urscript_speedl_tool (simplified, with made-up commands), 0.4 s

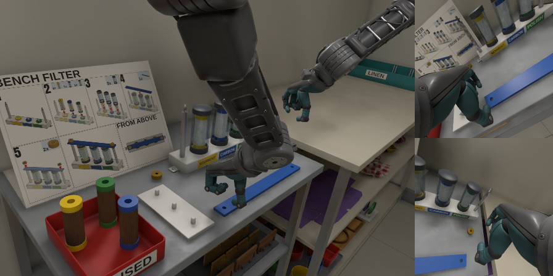R 280 329 857, 0 100 1, -31 -1 95, 28, tips 16 17 109, 16 76 107, 6 43 74, -10 40 66. L 78 450 603, 0 100 1, 70 0 -71, 29, tips 16 -16 109, 16 -77 107, 6 -44 74, -10 -40 66. Base. Camera 487, 4 44 90, 100 -9 0

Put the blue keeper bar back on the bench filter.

right: speedl(in_tool([-0.028, -0.048, 0.184, 0.00, 0.00, -0.73]), a=5)
right: rq_move(176)
right: set_thumb([0.000, 0.000, 0.000])
right: set_index([0.000, 0.000, 0.000])
right: set_middle([0.000, 0.000, 0.000])
right: set_ring([0.000, 0.000, 0.000])
left: speedl(in_tool([0.000, 0.000, 0.000, 0.00, 0.00, 0.00]), a=5)
left: rq_move(175)
left: set_thumb([0.000, 0.001, -0.003])
left: set_index([0.000, 0.000, 0.000])
left: set_middle([0.000, 0.000, 0.000])
left: set_ring([0.000, 0.000, 0.000])
set_base([0.000, 0.000, 0.000])
